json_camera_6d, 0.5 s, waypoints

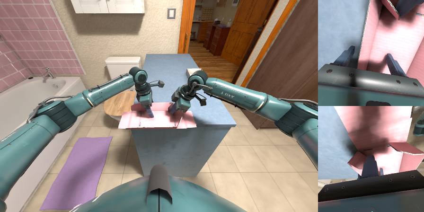R 68 24 563, -37 58 73, -4 77 -64, 0. L -40 16 598, 22 68 70, 3 71 -70, 85. Base. Head 0 42. Camera 1289, 0 -74 -67
{"right": {"position": [0.068, 0.024, 0.563], "rotation": [0.928, 0.267, 0.261, -0.043, 0.770, -0.637], "gripper": 0.000}, "left": {"position": [-0.040, 0.016, 0.598], "rotation": [0.974, -0.180, -0.137, 0.034, 0.715, -0.698], "gripper": 0.085}, "base": [0.000, 0.000, 0.000], "head": [0.000, 0.732]}

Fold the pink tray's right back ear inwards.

{"right": {"position": [0.067, 0.023, 0.564], "rotation": [0.929, 0.266, 0.259, -0.042, 0.769, -0.638], "gripper": 0.000}, "left": {"position": [-0.040, 0.025, 0.606], "rotation": [0.977, -0.170, -0.130, 0.034, 0.723, -0.690], "gripper": 0.086}, "base": [0.000, 0.000, 0.000], "head": [0.006, 0.733]}
